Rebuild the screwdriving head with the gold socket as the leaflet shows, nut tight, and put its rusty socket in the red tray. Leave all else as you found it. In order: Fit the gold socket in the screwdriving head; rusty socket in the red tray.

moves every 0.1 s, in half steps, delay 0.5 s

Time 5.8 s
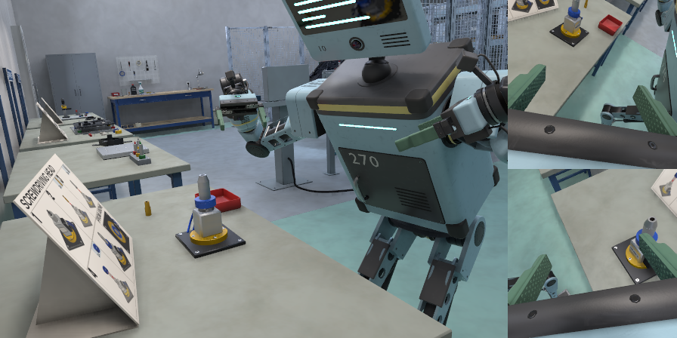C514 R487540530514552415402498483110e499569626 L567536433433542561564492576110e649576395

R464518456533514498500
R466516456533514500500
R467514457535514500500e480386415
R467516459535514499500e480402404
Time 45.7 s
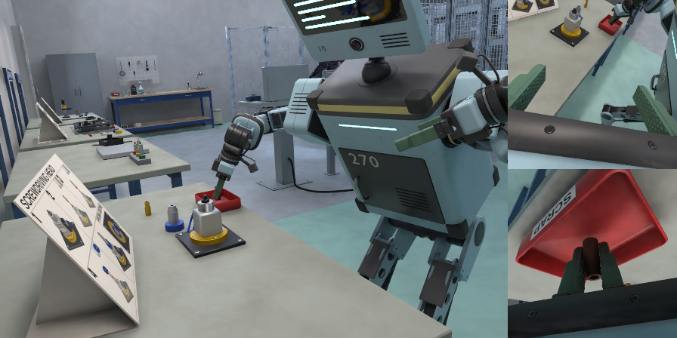C514 R458603566458591501497500400018e508551638 L567536433433542561564491576110e649576395

hold
hold
hold
hold
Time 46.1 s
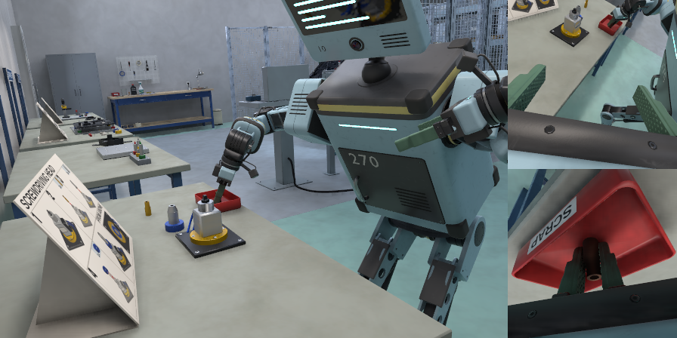C514 R458607566458591501497500400018e508550638 L567536433433542561564491576110e649576395

hold
hold
R500478500
R500454500500500500512
R496428499499504498500
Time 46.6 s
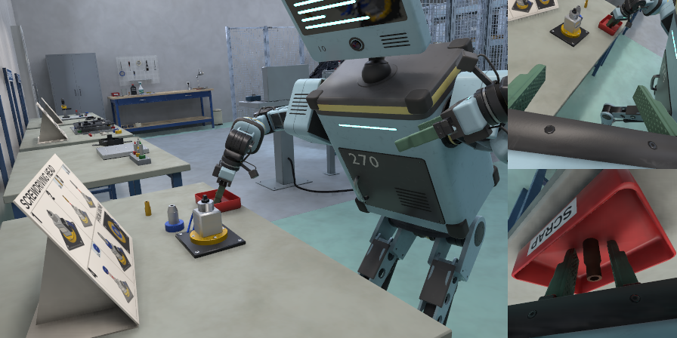C514 R458607566458591501497500400037e508550638 L567536433433542561564491576110e649576395

R488414497497510495500
R469424492494518492500
R447446489488526489500
R423474485486532490500
R408492481485534494500
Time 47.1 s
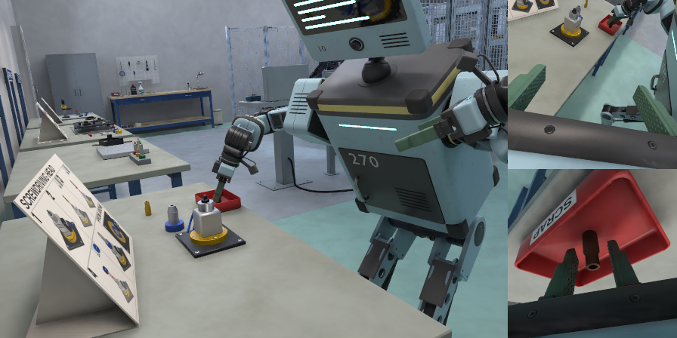C514 R458602566458591501497500400043e509551638 L567536433433542561564491576110e649576395

R404500480487534495500
R406502481490534491500
R410502482491532487500
R414502483491530485500
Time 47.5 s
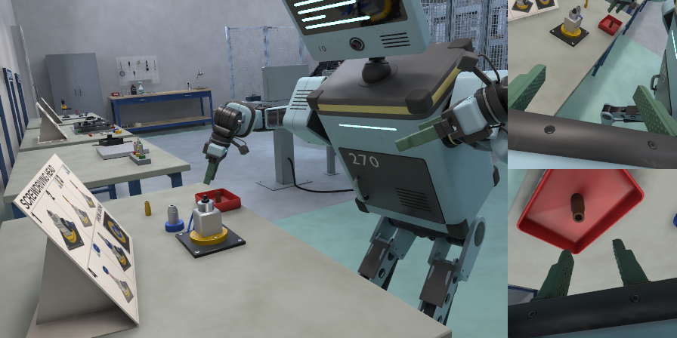C514 R452586565463593501485495401050e502548634 L567536433433542561564491576110e649576395

R418502484494530484500e444462435
R423504487497530481500
R431510487495530478500
R437512486495528478500
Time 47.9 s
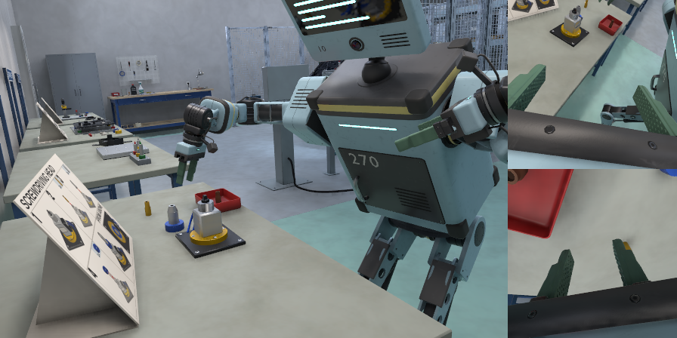C514 R432585561470595501460488409050e489538626 L567536433433542561564491576110e649576395

R459522490497522481500
R479528495498516485500
R492520500498510491500
hold
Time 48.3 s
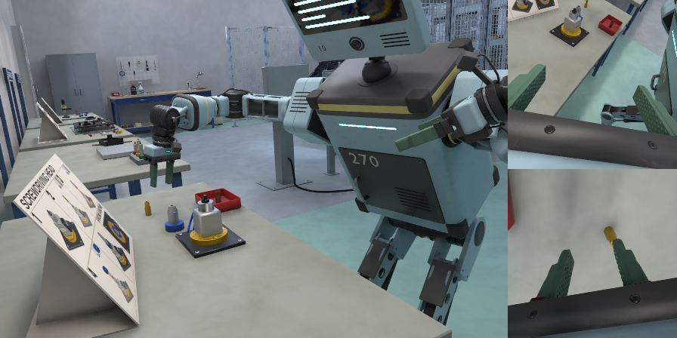C514 R414586557483599501439491422050e478530611 L567536433433542561564492576110e649576395

hold
hold
R496514501500500500490
R493530502
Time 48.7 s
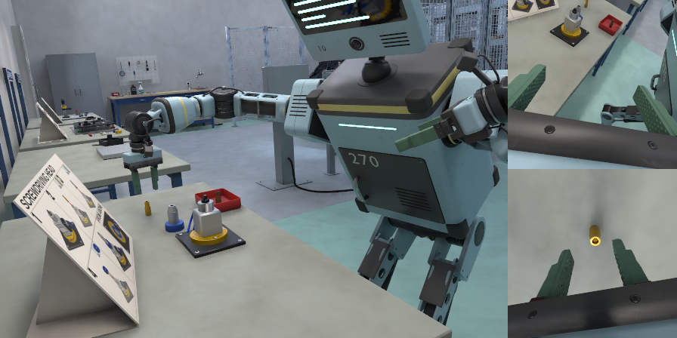C514 R405589554497600500426498433050e470527597 L567536433433542561564491576110e649576395

R496542501
R498544500
R498546500
R500546502
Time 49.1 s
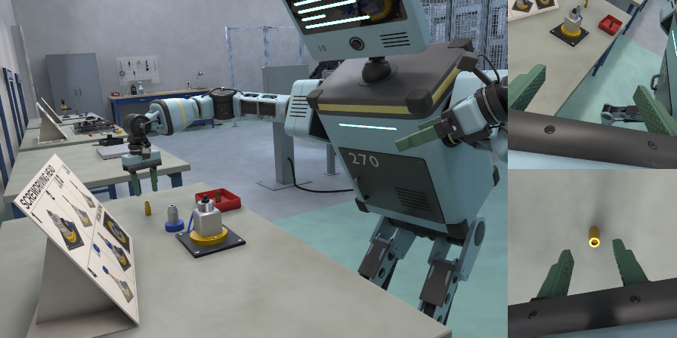C514 R405591554500600500424500435050e470528596 L567536433433542561564492576110e649576395

R500540502
R500530500
R500516500
hold
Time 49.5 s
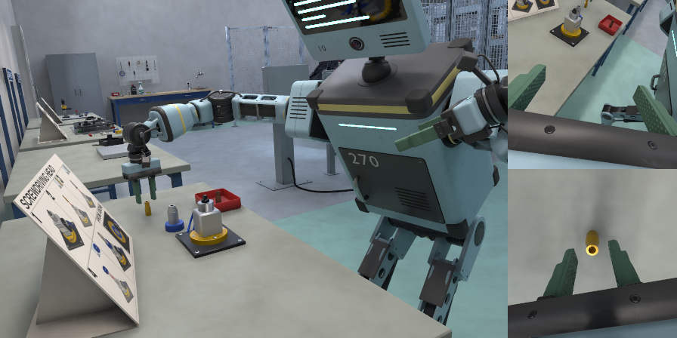C514 R404599554500600500424500435040e469530594 L567536433433542561564491576110e649576395

hold
R500500500500500500460
hold
hold
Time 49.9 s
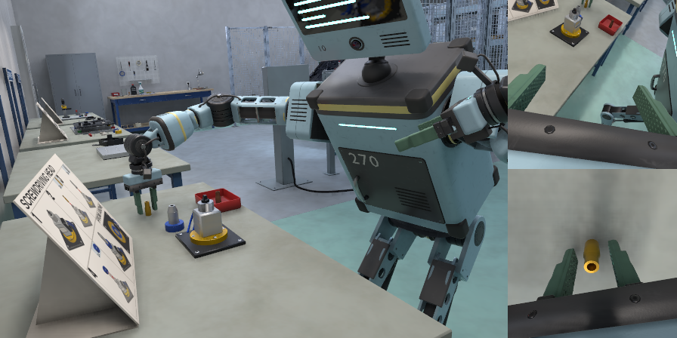C514 R403607555500600500424500435040e468533593 L567536433433542561564491576110e649576395

hold
hold
hold
R500478500e501498504
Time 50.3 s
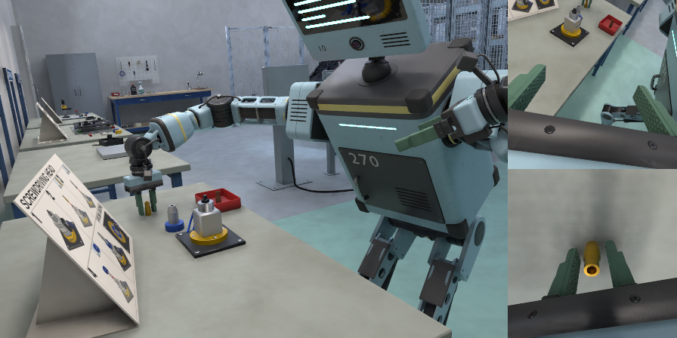C514 R403608555500600500424500435025e468533593 L567536433433542561564491576110e649576395

R502454499e503488511
R508428492e505478512
R515412483e508468510
R520404476e506468508
R526404471
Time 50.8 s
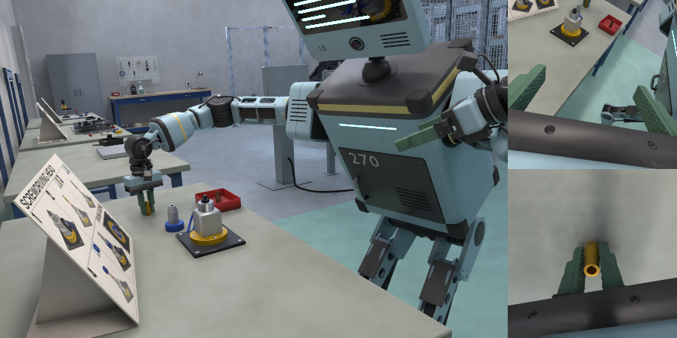C514 R404608555500600500424500435018e468533593 L567536433433542561564491576110e649576395

R533408467
R539414458
R550428447
R559446436
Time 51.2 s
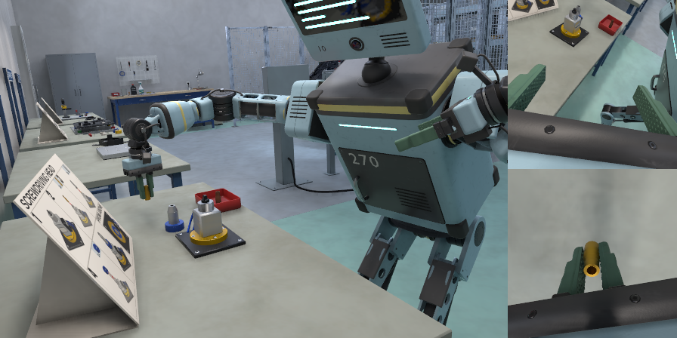C514 R406591552500600500424499435018e469529596 L567536433433542561564491576110e649576395

R565466430e499484487
R570484427e496492484
R572496425e495490480
R573498423e494486474
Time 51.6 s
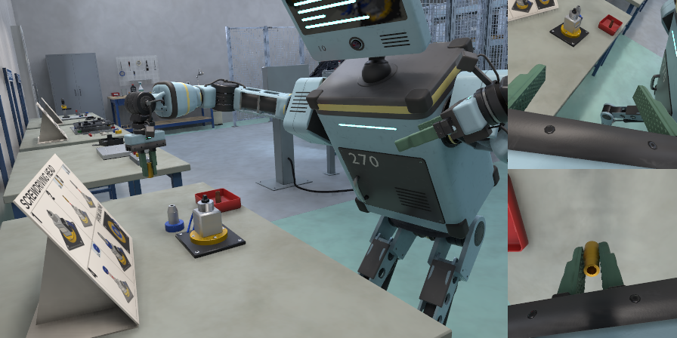C514 R413572544499600500424499435018e471521597 L567536433433542561564491576110e649576395

R573500423e492484465
R573500423e491486461
R572500425
R570500425
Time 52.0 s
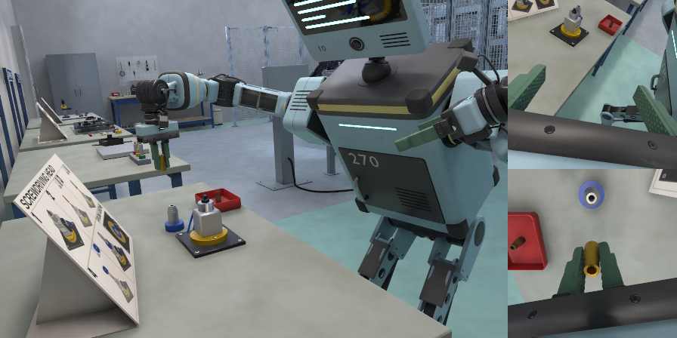C514 R428566529499600500424500435018e471518594 L567536433433542561564491576110e649576395

R568500426
R564504433
R547514454
R525522473e495506478
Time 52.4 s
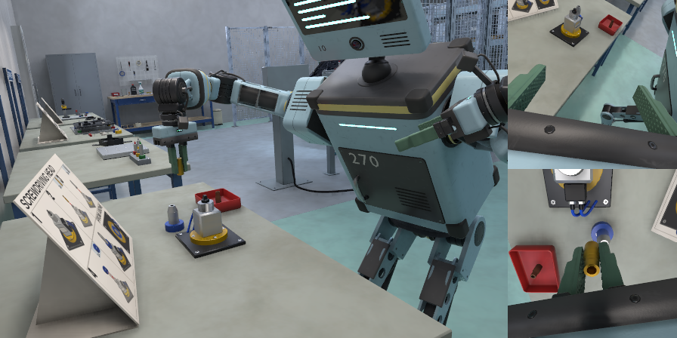C514 R442566515500600500424500435018e469514587 L567536433433542561564491576110e649576395

R509518490e495512488
hold
hold
hold
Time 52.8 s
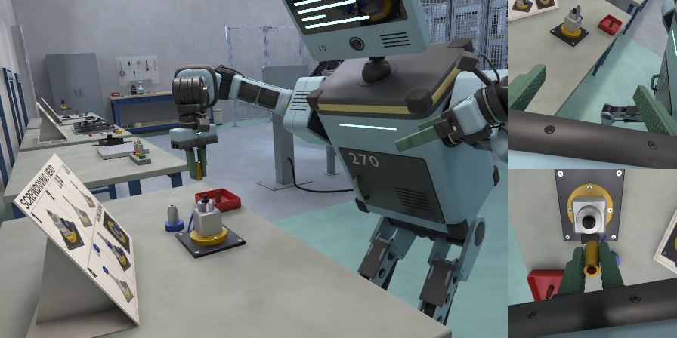C514 R458567498500600500424500435018e468509576 L567536433433542561564491576110e649576395

hold
hold
R498500501
hold
hold
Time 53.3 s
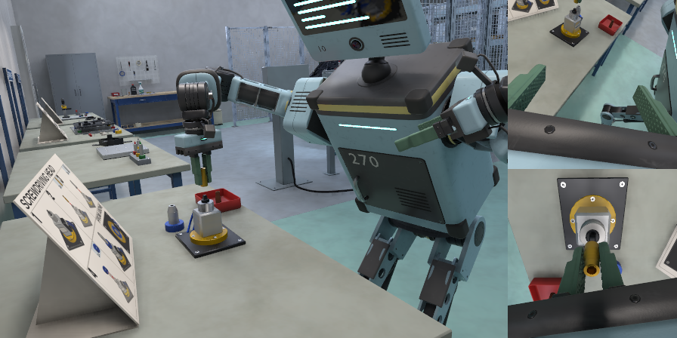C514 R460569496500600500424500435018e468511573 L567536433433542561564491576110e649576395

hold
R500512500
R500524500
R500528502
R500522502
R502516500
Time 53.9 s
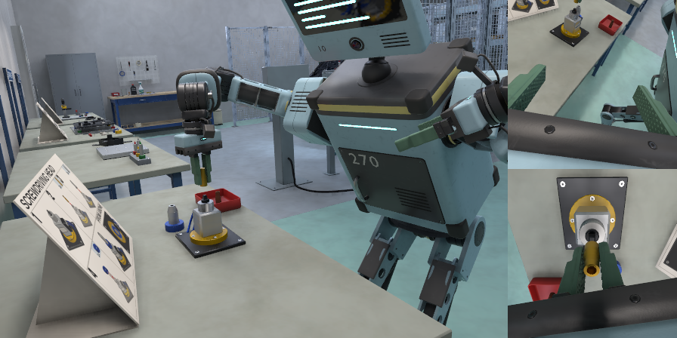C514 R460570496500600500424500435018e468511573 L567536433433542561564491576110e649576395

R502512500
R500512500
R498510500
R500508500
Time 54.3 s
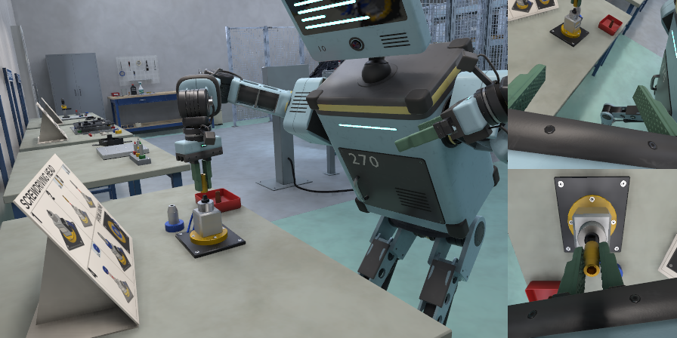C514 R460574496500600500424500435018e467512573 L567536433433542561564491576110e649576395

hold
hold
R500508500500490500500
R500510500500480500500
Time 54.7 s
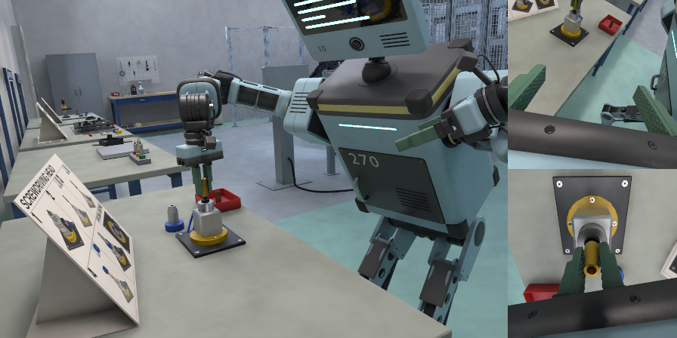C514 R460576496500600500424500435018e467513573 L567536433433542561564492576110e649576395

R500510500500476500500
R500510500502476499500
R500510500502476499500
R500510500500474498500e496512499
R500510500500474500500e496514501
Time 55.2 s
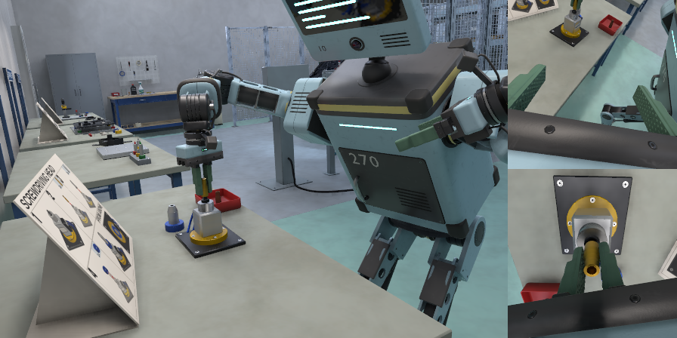C514 R460576496499600499427499431018e467513573 L567536433433542561564492576110e649576395

R500510500500476500500
R500510500500476498500
R500510500500478498500
R500510500500486500500
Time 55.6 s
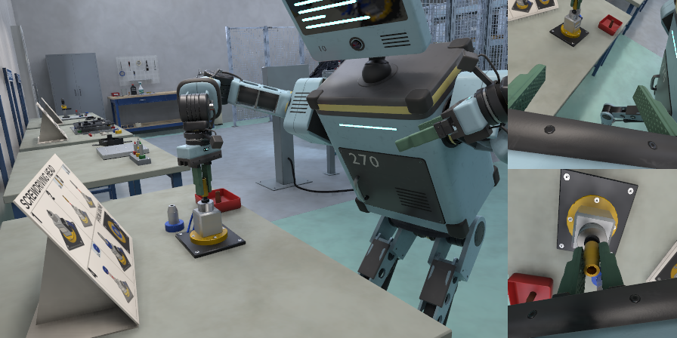C514 R460576496500600500440500420018e467513573 L568536433433542561564492576110e649576395

R500510500500494500500
hold
hold
R500510500500490498500
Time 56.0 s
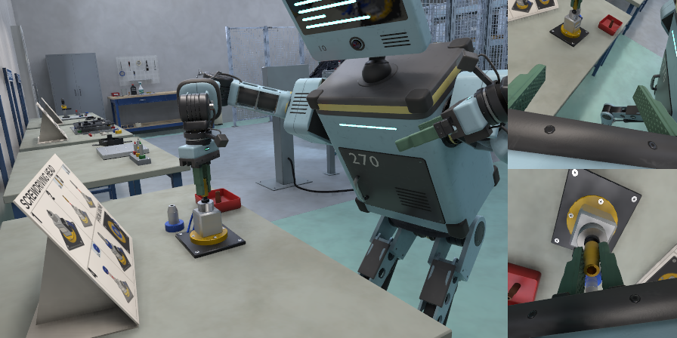C514 R460576496500600500455500411018e466514573 L568536433433542561564492576110e649576395

R500510500500480498500
R500510500500476500500
R500510500500476500500
R500510500500476498500
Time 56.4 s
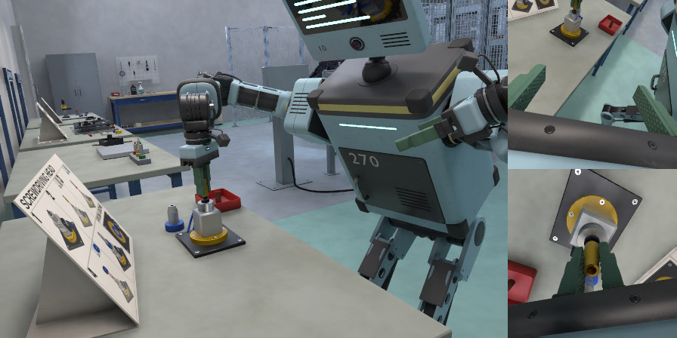C514 R460576496499600500459499409018e466514573 L568536433433542561564492576110e649576395

R500510500500476498500
R502510500500476500500
R502510500500476500500
R502510500500476498500e496514499
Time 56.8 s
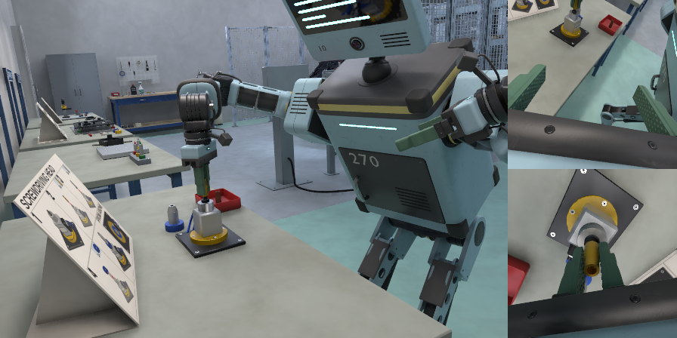C514 R460576496499600499472499404018e466514573 L568536433433542561564492576110e649576395

R502510500502478499500
R502510500500486498500
hold
hold
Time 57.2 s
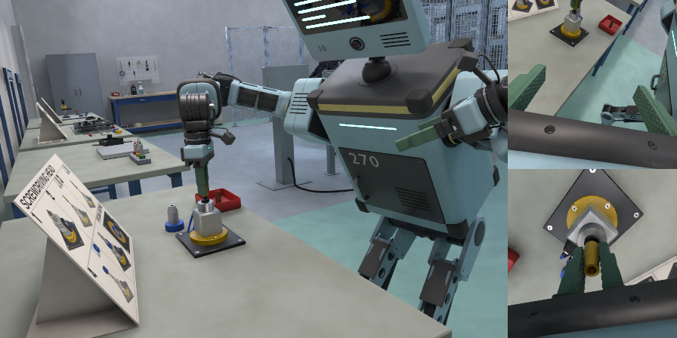C514 R460576496499600499489499401018e466515573 L567536433433542561564492576110e649576395

R502508500502490499500
R502508500502480499500
R502508500500476498500
R502508500500476500500
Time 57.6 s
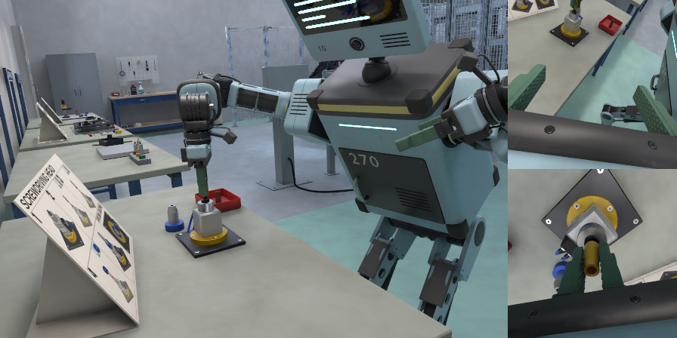C514 R460576496499600499501499400018e466516573 L567536433433542561564492576110e649576395

R502508500500476500500
R502508500500476498500
R501508502500476498500
R501508502500476498500
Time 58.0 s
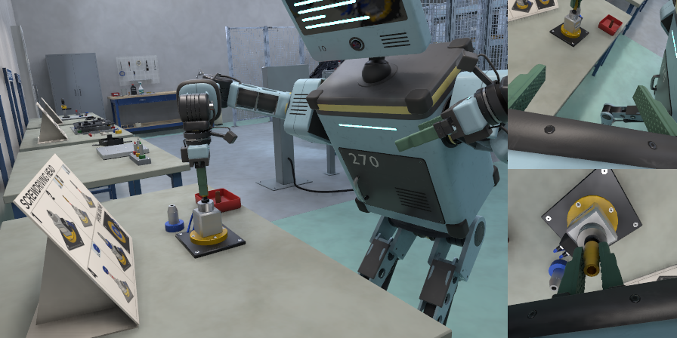C514 R460576496500600500510500401018e466516573 L567536433433542561564491576110e649576395

R501508502500476498500
R502508500500478498500
R502508500502486499500
hold
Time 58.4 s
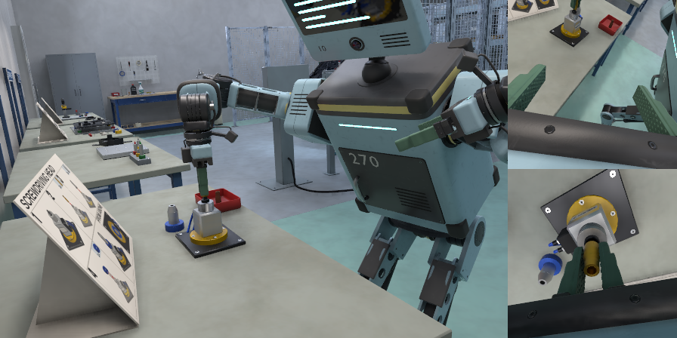C514 R460576496499600500526500403018e466516573 L567536433433542561564492576110e649576395

R501506502
hold
R501506502500498498500
R501508502500490498500e497512503
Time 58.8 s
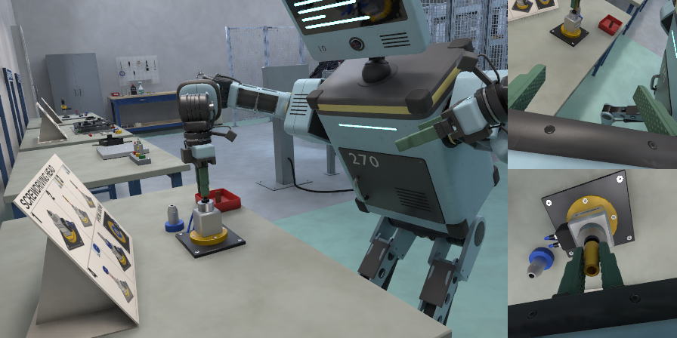C514 R460576496499600499543500410018e466516573 L567536433433542561564492576110e649576395

R501508502500482500500
R501508502500478500500
R502504500500476498500
R501500502502476499500
R501500502502476500500
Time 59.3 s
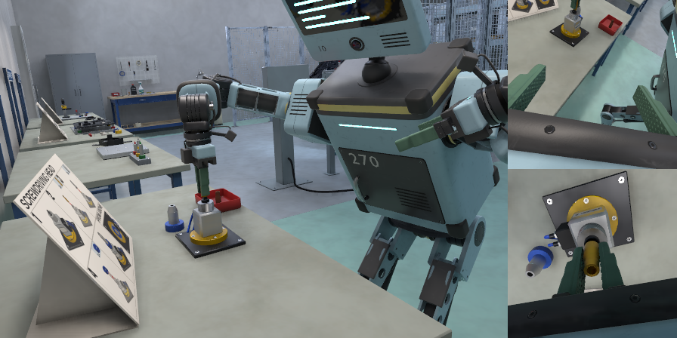C514 R460577496500600500545500411018e466516573 L567536433433542561564491576110e649576395

R501500502500476500500
R500500502500476500500
R500500500500474500500
R500500500502476500500
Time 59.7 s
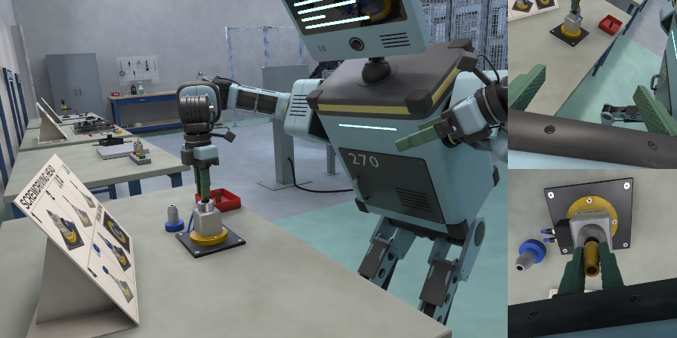C514 R460578496500600499559499419018e466518573 L567536433433542561564491576110e649576395

R500500500500486500500
R500500500500494500500
hold
hold
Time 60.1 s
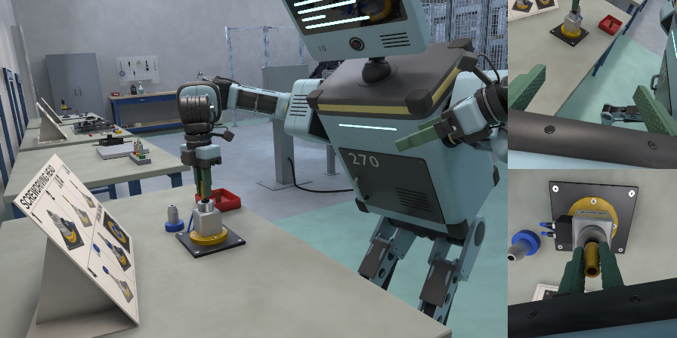C514 R460578496500600499572500430018e466518573 L567536433433542561564491576110e649576395

R500504500500500500500
R500508500500504500500
R500512500500506500500
R500516500500506500500e497514497
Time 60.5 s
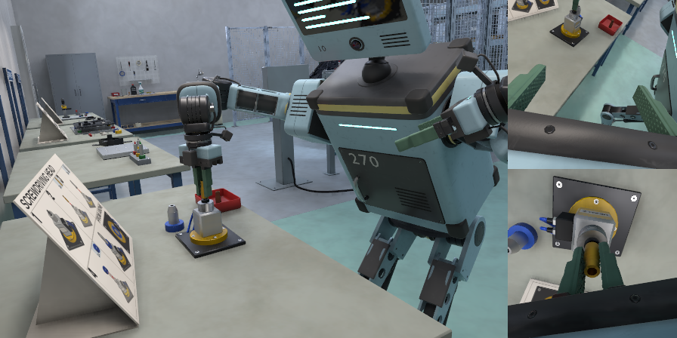C514 R460578496500600500577500437018e466518573 L567536433433542561564491576110e649576395

hold
hold
hold
R500506500500502498522
hold
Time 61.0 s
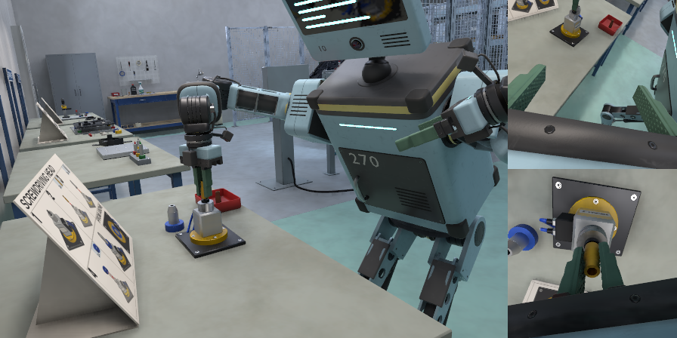C514 R460578496500600500576500434018e466518573 L568536433433542561564492576110e649576395

hold
hold
R500500500
hold
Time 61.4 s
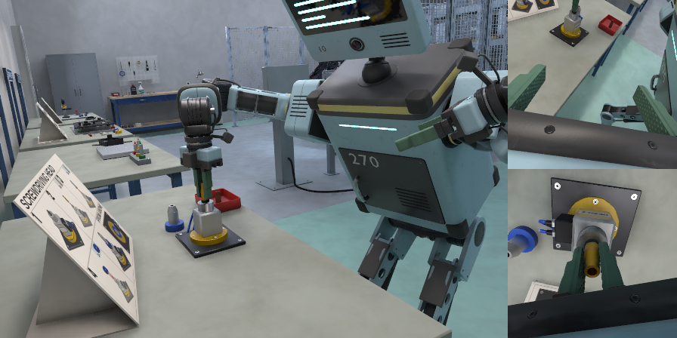C514 R460579496500600500575500433018e465519573 L567536433433542561564491576110e649576395

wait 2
R500478500
R500452502500500500515
R495422503500502502500
R487412511500504500500
R463434534500510500500e508486527
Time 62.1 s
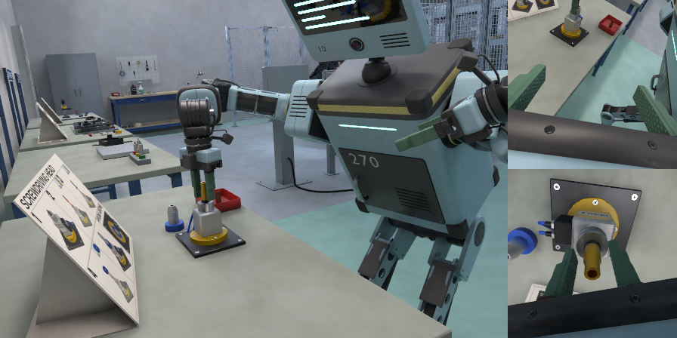C514 R460580496500600500574500433040e465519573 L567536433433542561564491576110e649576395

R436470558500514500500e504508542
R422498571500516500500
R422516573502518500500
R430542565502518500500
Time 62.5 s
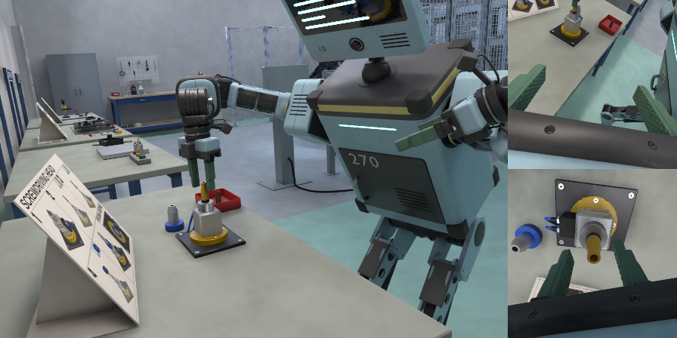C514 R460570496500600500574500432055e466515573 L567536433433542561564491576110e649576395

R441566553500518500500
R457584539500518500500e498538524
R471590526500516500500e496540516
R482576516500512500500e496530507
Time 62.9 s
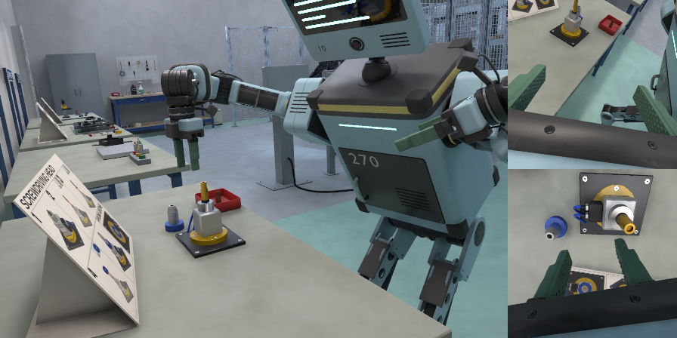C514 R450561505500600499568500427055e468515581 L567536433433542561564491576110e649576395

R489550510500506502500e499518506
R495524505500504502500
hold
hold
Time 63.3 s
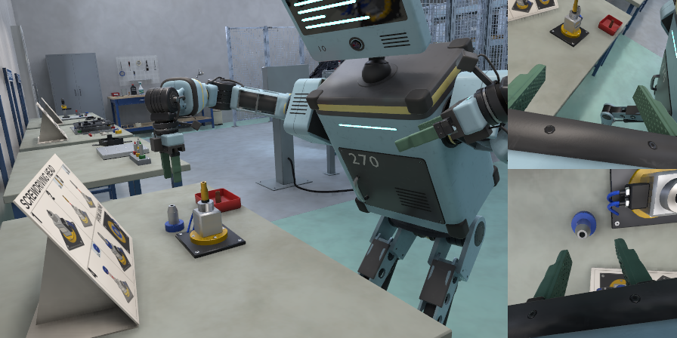C514 R435574518500600500557499418055e468521588 L567536433433542561564492576110e649576395

hold
hold
R500514500500500500493
R498530500
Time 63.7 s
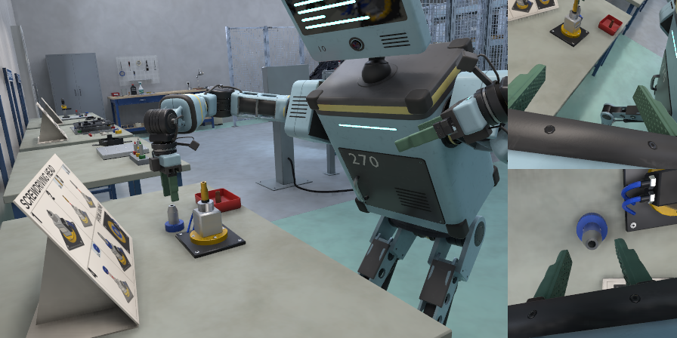C514 R432586521500600500551500414055e467525590 L567536433433542561564491576110e649576395

R500542500
R500546500
R500546500
R500544500
R500538500
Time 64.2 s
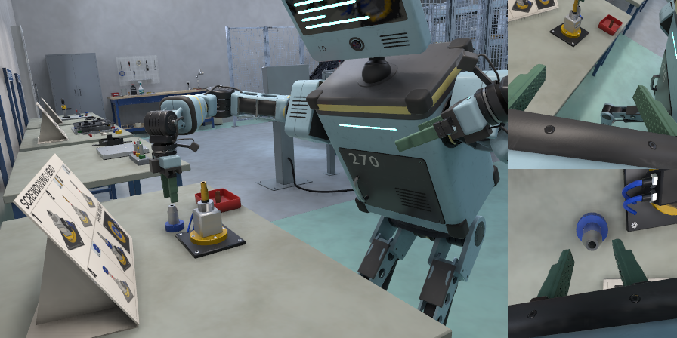C514 R432587521500600499551500414049e467526590 L567536433433542561564492576110e649576395

R500530500
R500518500
Re498508500
hold
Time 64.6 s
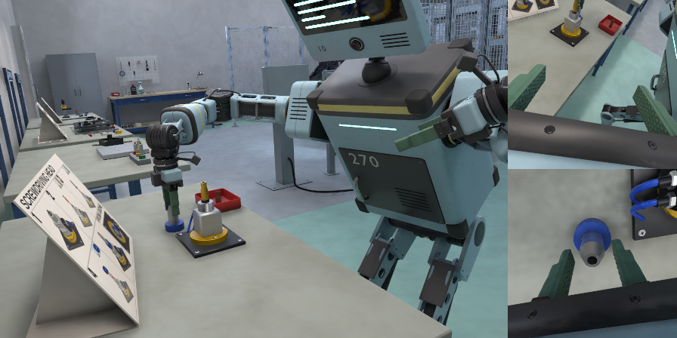C514 R432598521500600500551500414048e467528589 L567536433433542561564491576110e649576395

R500500502500500500460
R500498500500500500460
R500500500500500500460
R500500500500500500468
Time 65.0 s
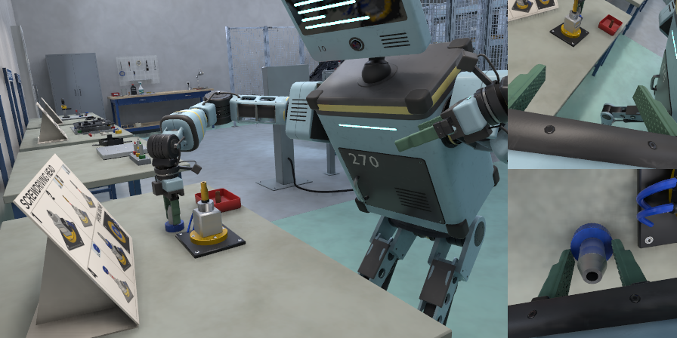C514 R432603521500600500551500414048e466530588 L567536433433542561564492576110e649576395

R500500500
hold
hold
hold
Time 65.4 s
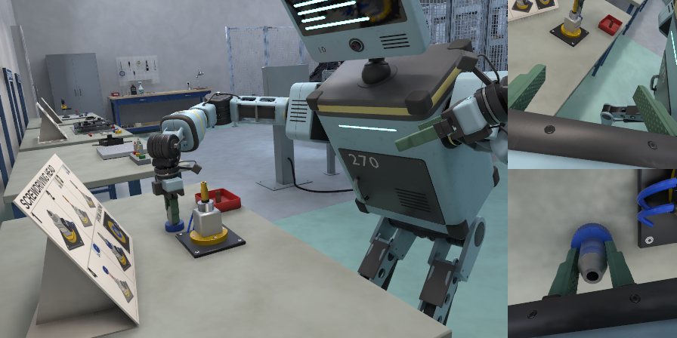C514 R432603521500600500551500414029e466531588 L567536433433542561564491576110e649576395

hold
R500480500
R500458498500498500500
R503432497500494500500
R508414494500490500500
R513402489500486500500e504474501
R516400483500480500500
R516402483502478499500
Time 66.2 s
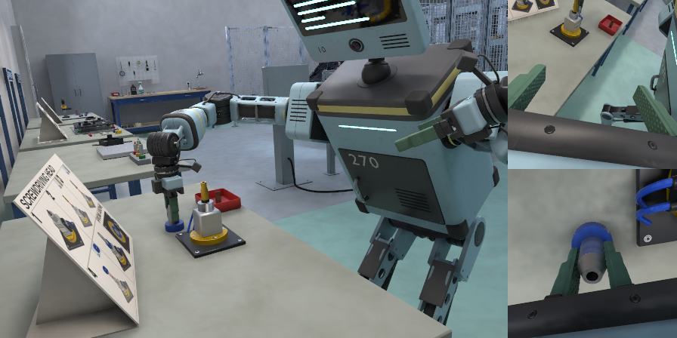C514 R432600521500600500551500414029e466530588 L567536433433542561564491576110e649576395

R521402481500478498500
R531408473500476500500
R542420463500474500500
R556444448500472500500e499474465
